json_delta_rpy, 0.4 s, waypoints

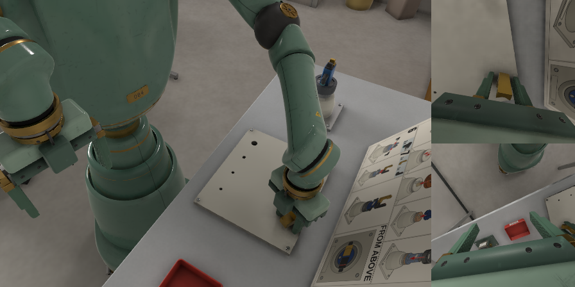R 348 -250 226, 0 0 -100, 0 100 0, 110. L 568 53 12, 0 0 -100, 98 -22 0, 40. Base. Camera 703 -303 635, -47 48 -74, 71 70 0

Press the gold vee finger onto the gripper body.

{"right": {"position": {"x": 0.0, "y": 0.0, "z": -0.1}}, "left": {"position": {"x": 0.2, "y": 0.0, "z": -0.3}, "grip": 0.00}, "base": {"forward": 0.0, "left": -0.1, "turn_left": 0.0}}
